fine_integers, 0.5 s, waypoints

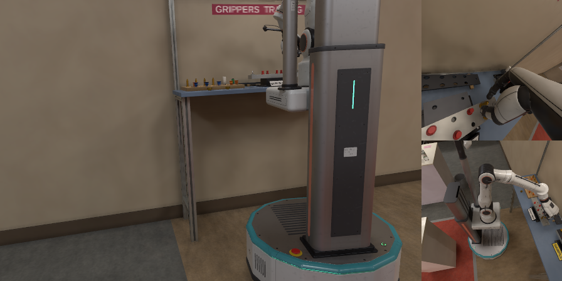R 594 -66 970, 1 -2 -100, 76 -65 2, 7, tips 31 44 177, 30 88 178, 8 57 91, -14 53 83, -30 53 78. Base. Camera -1203 552 934, 97 -7 -21, -9 -100 -5
59437,-6625,97034,28339,13036,-60,728,3091,4365,17701,2972,8777,17797,755,5670,9080,-1355,5339,8345,-2998,5316,7779,0,0,0

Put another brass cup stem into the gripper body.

60407,2525,100269,28350,13054,-101,704,3079,4390,17697,2960,8815,17745,757,5672,9072,-1438,5256,8433,-2915,5282,7811,-2,0,0
